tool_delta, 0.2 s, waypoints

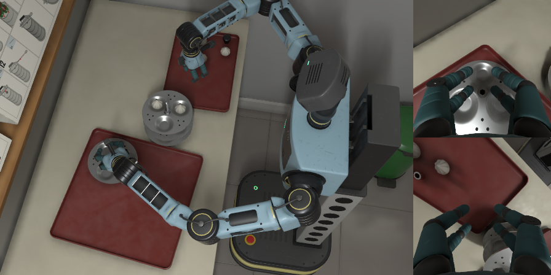R -4 1506 996, 7 100 4, 51 0 -86, 39, tips 19 -28 131, 19 27 131, -19 28 131, -19 -28 131. L -296 1572 706, -42 67 61, 82 0 57, 29, tips 19 22 131, 19 -23 131, -19 -23 131, -19 23 131. Base. Camera 2390, 2 90 44, 100 -3 0

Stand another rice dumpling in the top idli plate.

R553441530498501525499t500500500i500500500m500500500r500500500 L500500500t500500500i500501500m500500500r500500501 B500500500
